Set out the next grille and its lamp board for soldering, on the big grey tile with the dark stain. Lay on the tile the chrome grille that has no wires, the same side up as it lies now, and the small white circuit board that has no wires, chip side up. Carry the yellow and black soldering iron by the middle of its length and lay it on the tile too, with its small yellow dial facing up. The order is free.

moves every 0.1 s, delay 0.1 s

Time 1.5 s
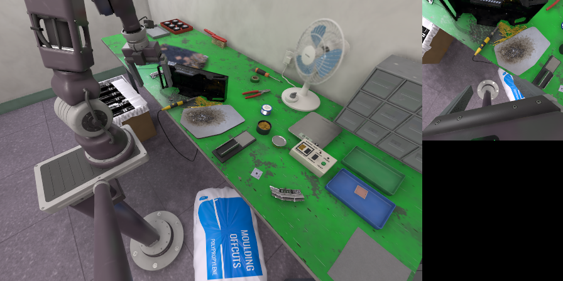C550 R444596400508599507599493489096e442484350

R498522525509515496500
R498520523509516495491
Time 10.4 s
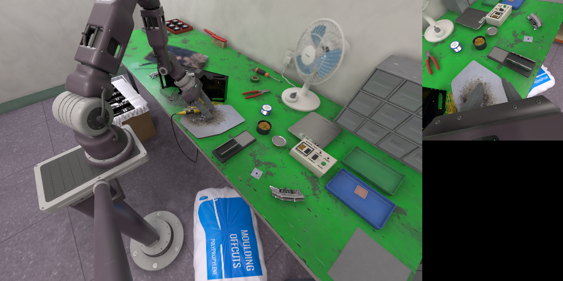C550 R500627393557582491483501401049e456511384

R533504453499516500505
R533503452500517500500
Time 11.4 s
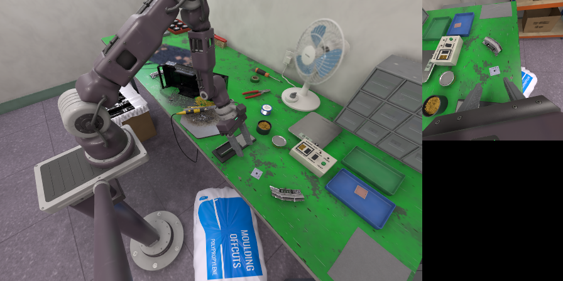C550 R533633347545583466440500420058e485516365

R512513488
R506508495
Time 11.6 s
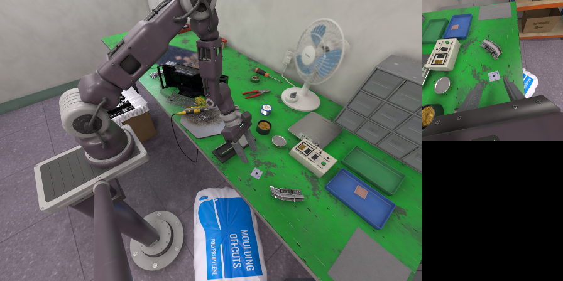C550 R536636343545582465439500421058e490520362

hold
hold
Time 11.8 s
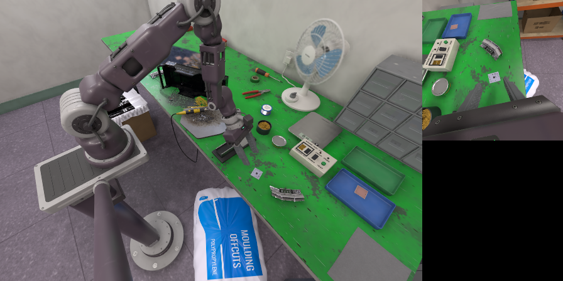C550 R537638342545582465439500421058e492522360

hold
R507507493500499500500
R515516486500498500500
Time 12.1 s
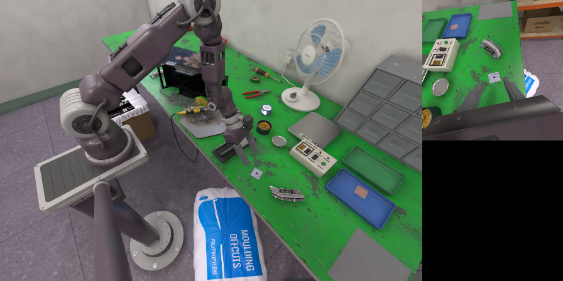C550 R537638342546582466439500420058e492522360

R520525483500497500500
R520528484500497500500
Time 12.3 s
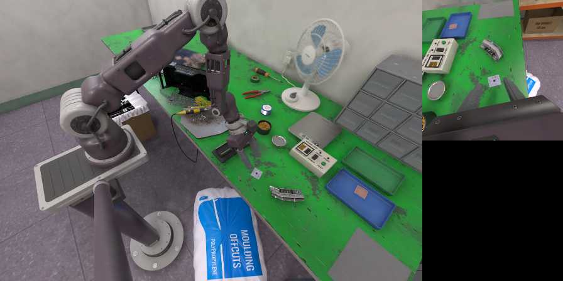C550 R541642339546582466441500420058e495525357

R516528487
R510525492
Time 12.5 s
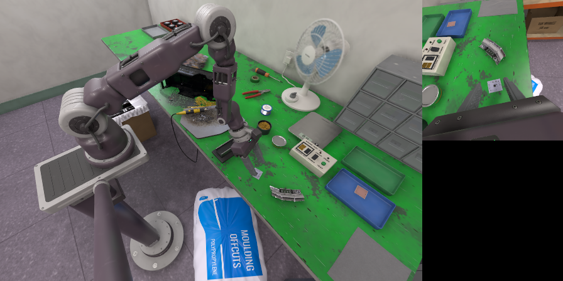C550 R545648335546582467442500418058e500530354

R505519496
R503513498
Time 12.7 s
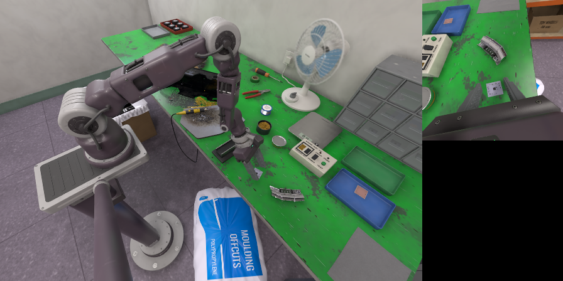C550 R547653334546582467442500418058e503535351

hold
hold
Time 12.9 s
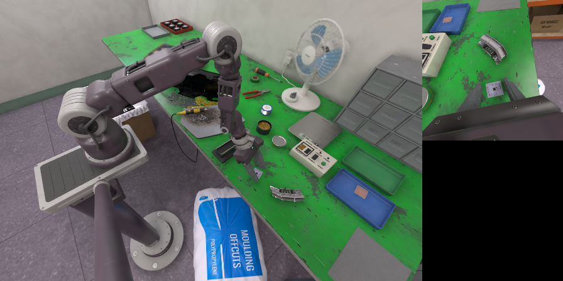C550 R547654334547582467442500418058e504537351

R501504499
R501503499500499500478
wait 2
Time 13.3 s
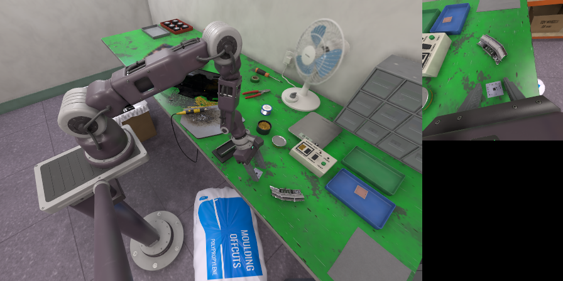C550 R547654334547582467443500418058e504537351

hold
hold
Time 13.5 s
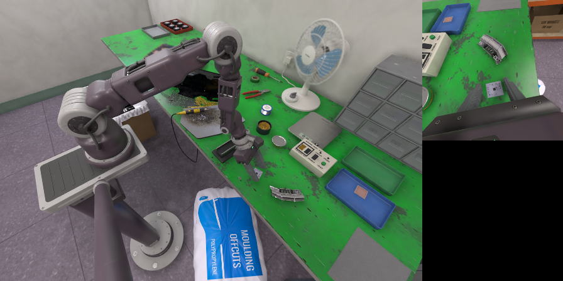C550 R547654334547582467443500418057e504537351

R501503499
hold
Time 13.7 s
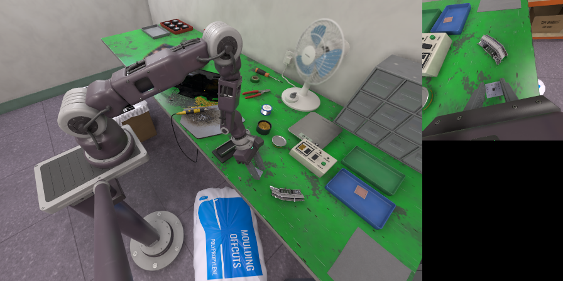C550 R547654334547582467443500418041e504537351

hold
R500493500
R500482501
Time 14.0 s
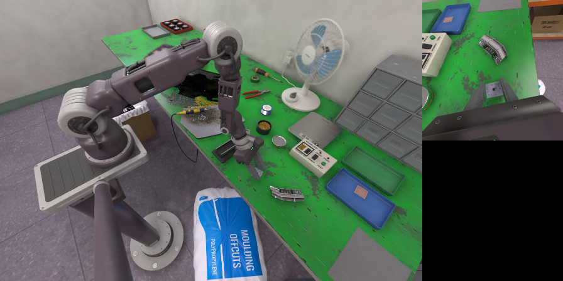C550 R547654334547582467443500418041e504537350

R499468506500499501500
R497460513500497500500e478463513
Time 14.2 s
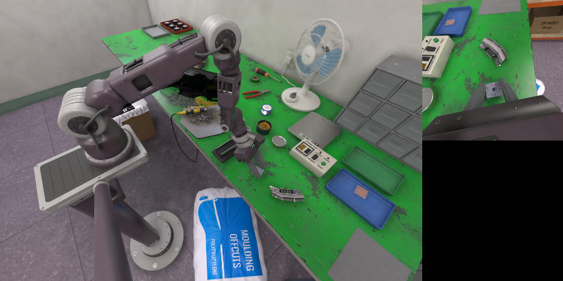C550 R547649334547582468443500418041e503534350

R494459526500493500500e473463517
R491464538500489500500
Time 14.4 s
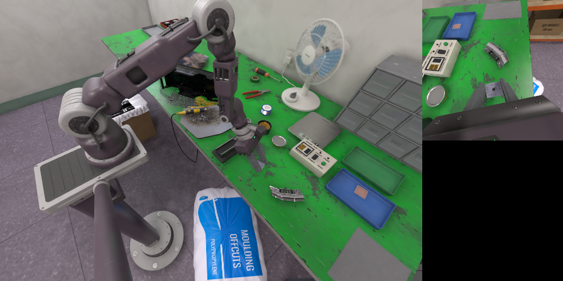C550 R547641338548582469446500416041e499527352

R489475548500485500500
R487487554500482500500
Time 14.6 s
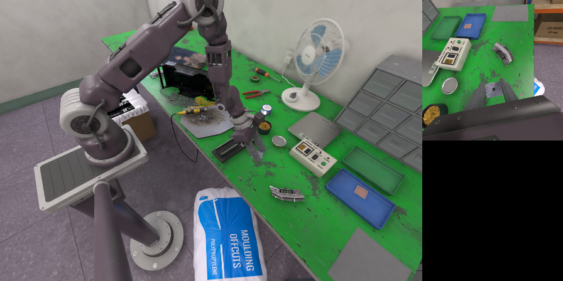C550 R545634346550582473453500412041e493520356

R487495558500481500500
R487499558500482500500
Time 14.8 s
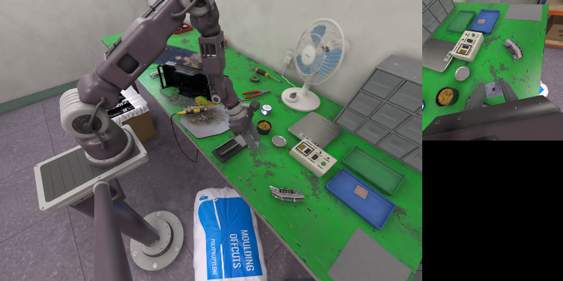C550 R542632357554582480465500406041e489517359

R487500558500482500500
R486500557500481500500e486501520
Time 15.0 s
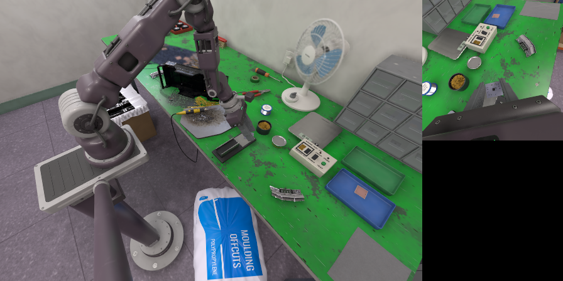C550 R539632369556582486477499403041e486517364

R486500557501481500500e486502519
R486500558501481500500e487503518
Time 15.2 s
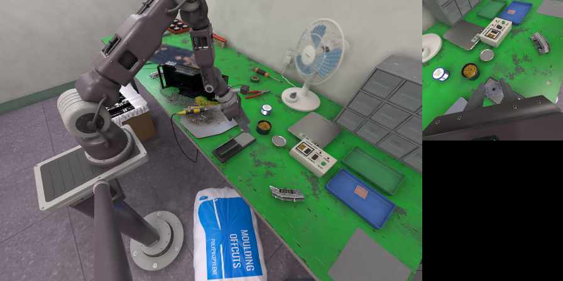C550 R536631380557582494490499400041e483518368

R486501558501481501500e489505516
R485504557500482501500e491508516
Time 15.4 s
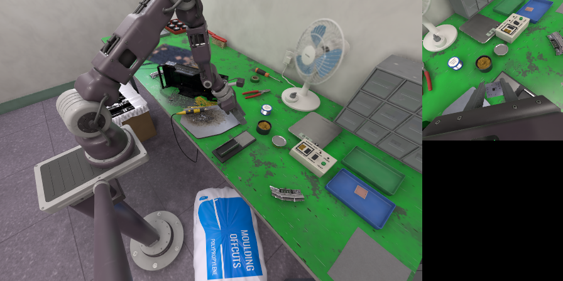C550 R534632392557582501503499400041e480518372

R486513554501484500500e496516517
R488523548501486500500
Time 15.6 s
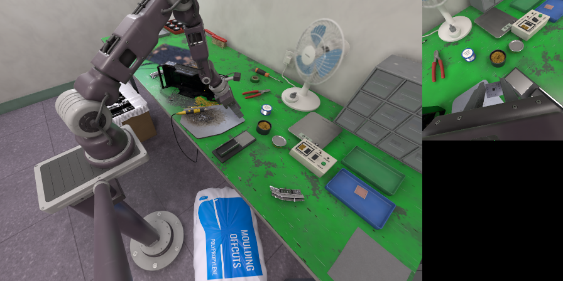C550 R531633404556582508515499401041e478520376

R491531535501490500500
R494534523501494500500
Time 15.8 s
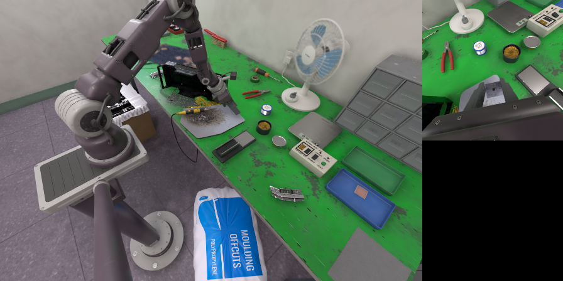C550 R528638413555582513524499403040e477524380

R497531512
R499525505
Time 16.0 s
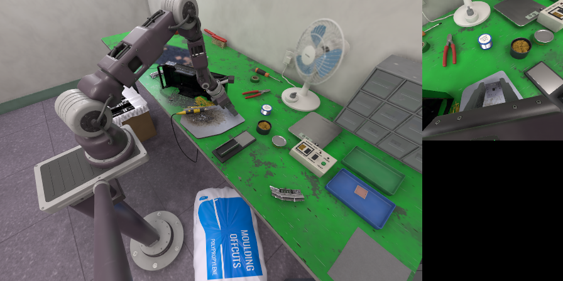C550 R527645417555582515527500404040e478531383

R500517501
R500512500
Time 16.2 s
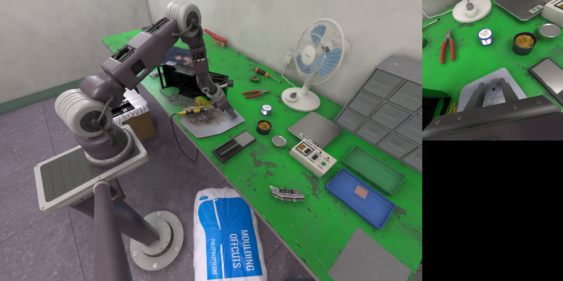C550 R527650417555582516527500404041e480536384

hold
hold
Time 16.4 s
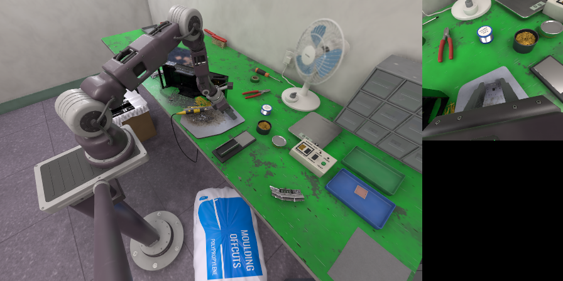C550 R527652418555582516527500404041e481538385

hold
R500501499500500500516
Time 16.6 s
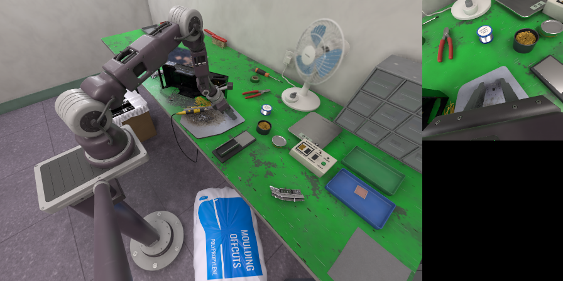C550 R527652418555582516527500404041e481539385

hold
hold
hold
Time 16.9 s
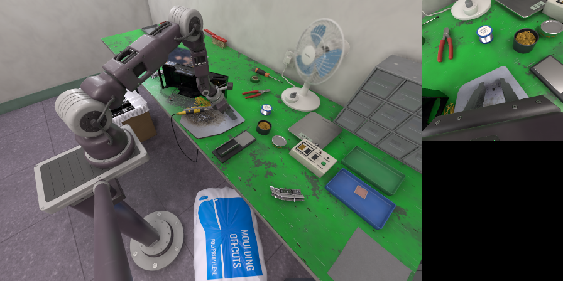C550 R527652417555582516527500404041e481539384

hold
hold
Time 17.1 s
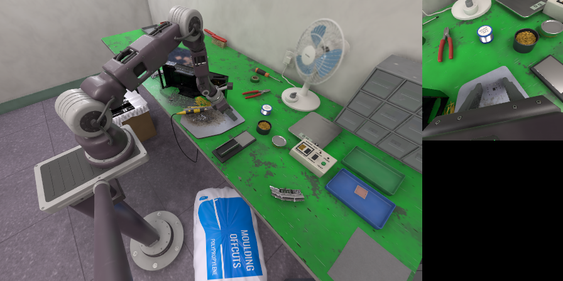C550 R527652418555582516527500404056e481539384

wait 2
R499489499
R496477498
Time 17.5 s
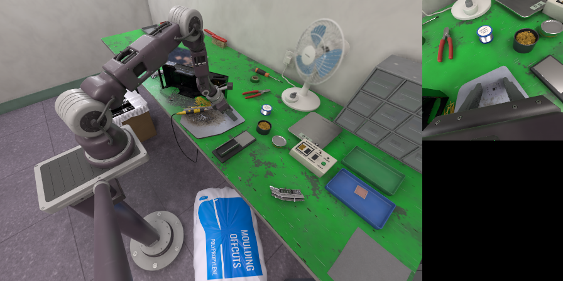C550 R527652417555582516527500404056e481539384

R494462494500501500500
R494455488499501500503
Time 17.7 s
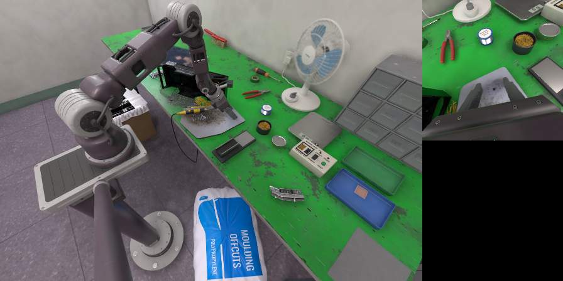C550 R526647417555582516527500404057e480534384

R498454475499502500500
R504460462500504501504
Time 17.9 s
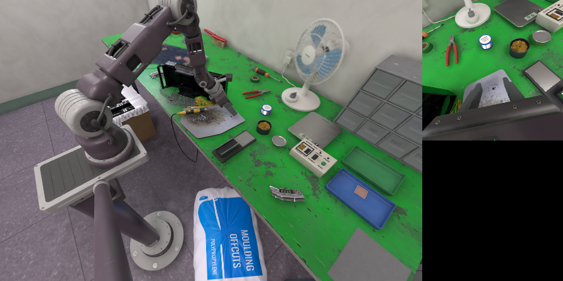C550 R525638415555582515527500404057e477526381

R511473451500506501500
R515486445500506501503e515481465
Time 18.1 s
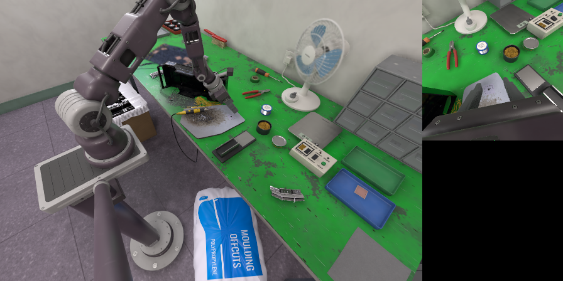C550 R525630408555582514525500403059e477517375

R517496442499506501500e522490462
R518500441499507501500e528496454
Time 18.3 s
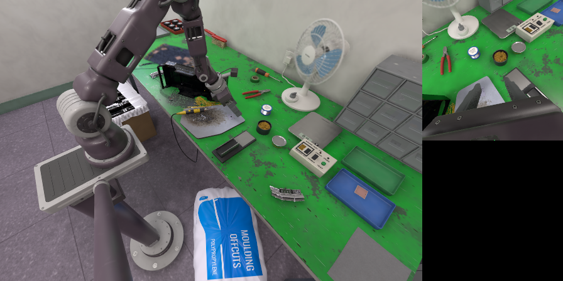C550 R528626397555583512521501402062e480513368

R519501441499507501500e530500447
R519501441499507501504e528502442
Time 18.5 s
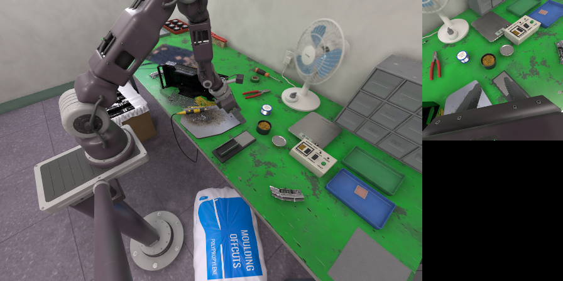C550 R532626385555583509516500401062e485512359

R518502442500506501500e524504440
R518502442500506501500e519506438
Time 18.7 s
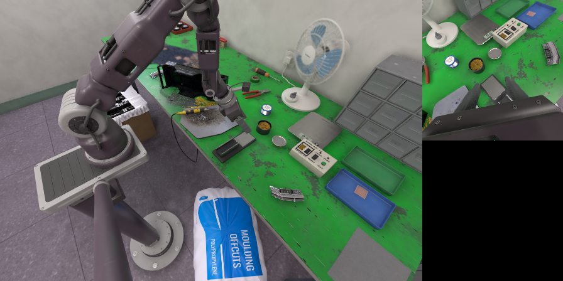C550 R536626373555584506511500401066e491512347

R519501442500507501500e513507438
R519501442499507501504e508507441
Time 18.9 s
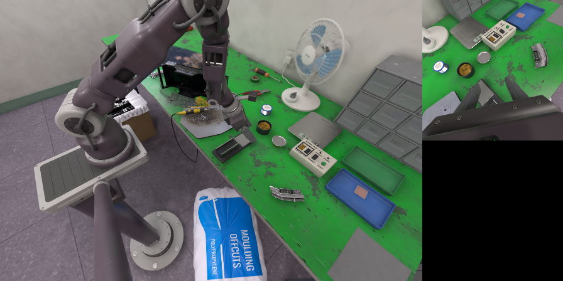C550 R539627362554584505508501400066e495513334

R519501442500507500500e503508443
R519501442500506500500e498506450
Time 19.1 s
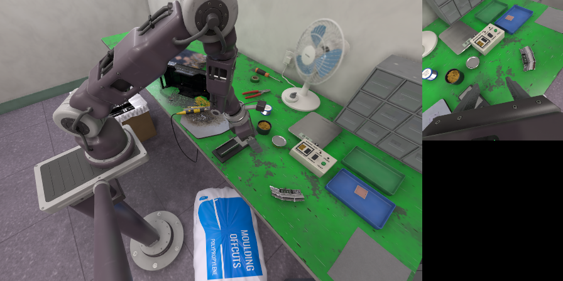C550 R543627350554584502503500400070e497515322

R519503442500505500500e495505457
R519505444499505501500e495507463
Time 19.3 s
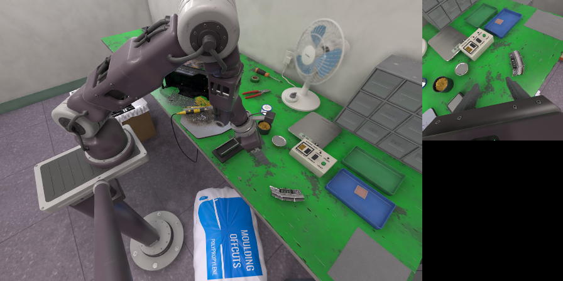C550 R547627338554584500498501400070e497516311

R520509451e498512469
R521514461500502500500e502517475
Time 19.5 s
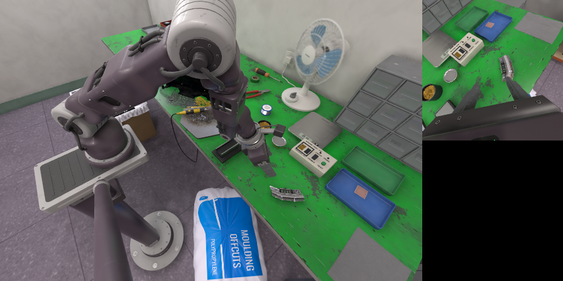C550 R551628327553585498495500400070e496517303

R518517475
R513515488
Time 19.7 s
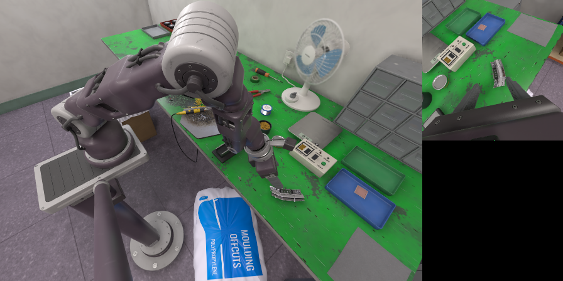C550 R555631318553585497494500400070e496521297

R507510496
hold
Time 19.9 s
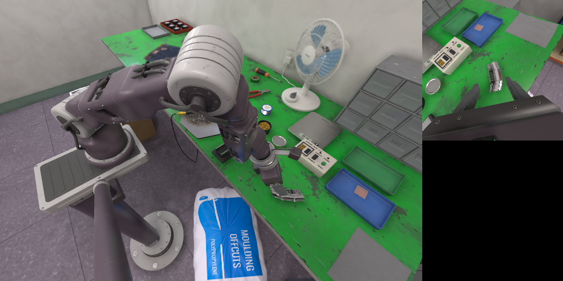C550 R558634315553585497494500400070e497524295

R500500500
hold
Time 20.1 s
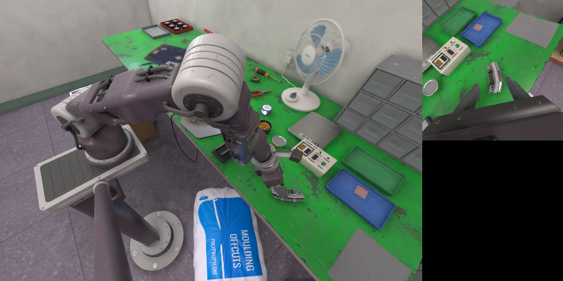C550 R559635315553585497493500400070e498525295

hold
R507510498500501500500
R514520496
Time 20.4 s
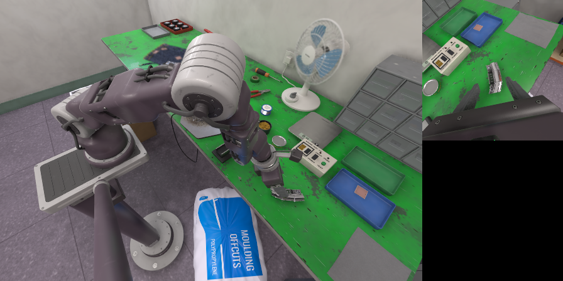C550 R559635315553585497493500400070e498525295

R520529495500502500500
R521531495
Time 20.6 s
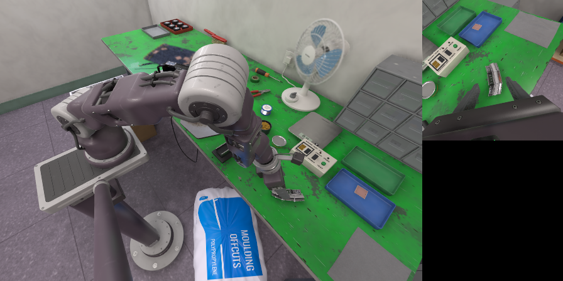C550 R561639314553585496493500400070e500529295

R518529497
R514523498
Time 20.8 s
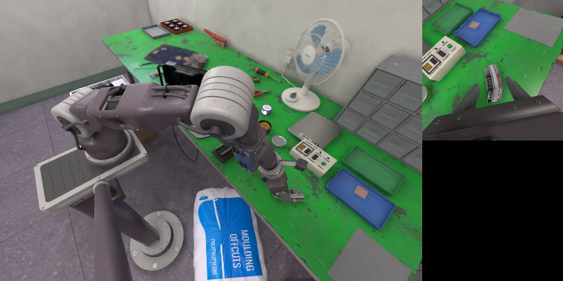C550 R566645313553585496491500400070e503536296

R510516499
R507511499
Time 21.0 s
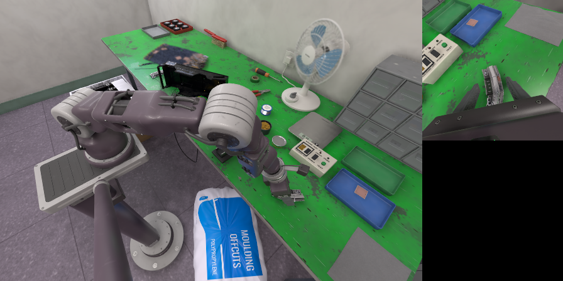C550 R569650312553585496491500400070e505541296

hold
hold
